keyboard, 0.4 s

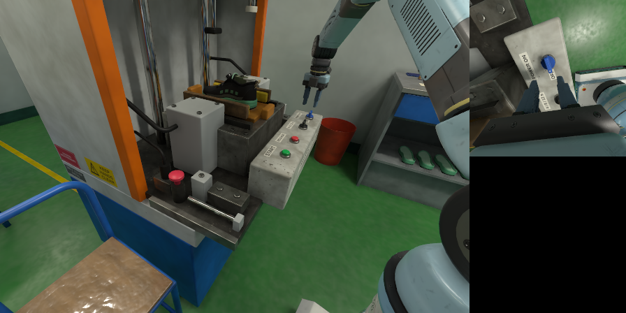R 354 309 922, -1 100 -3, 81 0 -59, 37. Camera 1173, 3 55 83, 100 -5 0

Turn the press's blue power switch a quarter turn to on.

> d15 f19 w12 i1 q6 l1 x10
